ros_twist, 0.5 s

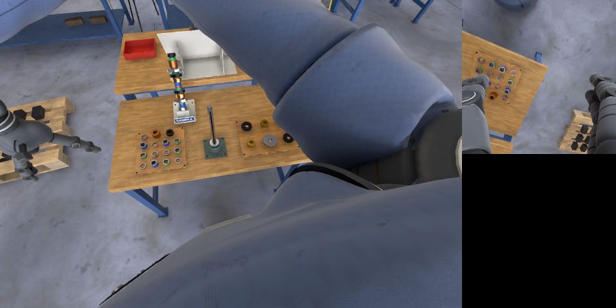R 606 283 378, 0 0 -100, 0 100 0, 152, tips 0 -92 177, 15 90 178, -15 90 178. Base. Head -29 61. Camera 114 -33 920, 42 -24 -87, -49 -87 0

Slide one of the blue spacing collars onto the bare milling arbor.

twist: {linear: {x: 0.000, y: 0.005, z: -0.001}, angular: {x: 0.00, y: 0.00, z: 0.00}}
gripper: {position: 0.152}
thumb: {thumb_x: 0.000, thumb_y: 0.000, thumb_z: 0.000}
index: {index_x: 0.000, index_y: 0.000, index_z: 0.000}
middle: {middle_x: 0.000, middle_y: 0.000, middle_z: 0.000}
cmd_vel: {linear: {x: 0.010, y: 0.229}, angular: {z: -0.496}}
head: {pan: 0.00, tilt: 0.00}
